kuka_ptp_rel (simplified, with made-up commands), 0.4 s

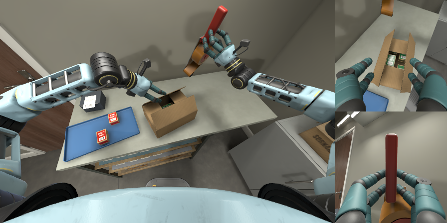R joints 83 57 -99 91 73 44 101, 639 -171 419, 63 62 47, 68 -73 6, 15, tips 19 -15 130, 19 16 130, -19 15 131, -19 -16 131. L joints 76 52 -71 125 -110 65 -64, 479 60 265, 44 -47 -77, -73 -68 0, 77, tips 19 46 131, 19 -47 131, -19 -47 132, -19 47 132. Torso joints 787. Base. Head 0 55. Camera 125 2 616, 57 0 -82, 0 -100 0

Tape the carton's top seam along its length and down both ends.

R: PTP_REL {A1 0.01, A2 0.17, A3 0.04, A4 0.25, A5 0.04, A6 -0.03, A7 -0.12}
R: GRIP(0.5)
L: PTP_REL {A1 0.02, A2 0.06, A3 0.02, A4 0.19, A5 -0.05, A6 0.05, A7 0.14}
L: GRIP(77.5)
SET_base({forward -1.9, left 81.7, turn_left -8.98})
